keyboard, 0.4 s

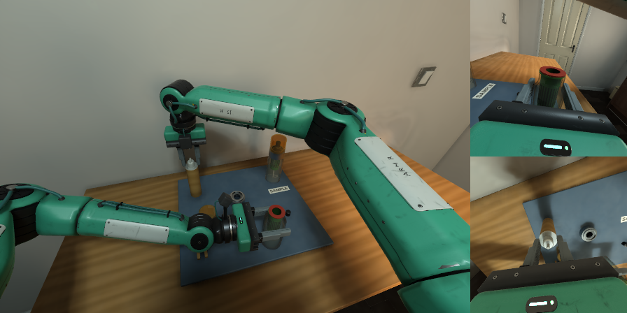R -140 374 477, 1 100 1, 99 -1 16, 34. L 119 430 298, 99 2 17, 17 1 -99, 57. Camera 531, 0 60 80, 100 0 0

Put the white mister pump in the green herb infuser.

R> f1 x18 L> x8
